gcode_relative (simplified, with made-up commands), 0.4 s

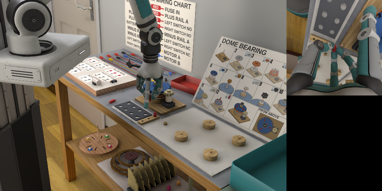R 370 310 83, 0 0 -100, 92 39 0, 8, tips 0 -13 146, 95 -31 143, 7 9 146, -7 9 147, -95 -31 143. Base. Camera 686 -938 682, -24 87 -42, 96 27 0

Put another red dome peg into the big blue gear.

G91 G1 X19.7 Y83.6 Z26.8 A0.1 B-0.3 C1.8 S0.0
M100 (index) 1.3 -0.3 -0.5
